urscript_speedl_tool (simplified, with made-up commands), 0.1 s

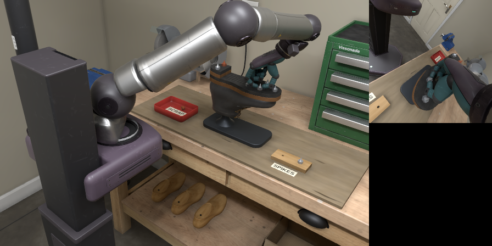R 248 512 1070, 0 100 -1, -95 0 31, 3, tips 18 33 106, 18 59 108, 7 43 69, -10 40 61, -21 40 55. Base. Camera 727, 1 51 86, 100 -1 0

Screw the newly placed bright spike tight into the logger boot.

speedl(in_tool([-0.001, -0.005, -0.002, -0.03, -0.01, 1.95]), a=5)
rq_move(255)
set_thumb([0.000, 0.000, 0.000])
set_index([0.000, 0.000, 0.000])
set_middle([0.000, 0.000, 0.000])
set_ring([0.001, -0.001, -0.013])
set_little([0.000, 0.000, 0.000])
set_base([0.000, 0.000, 0.00])
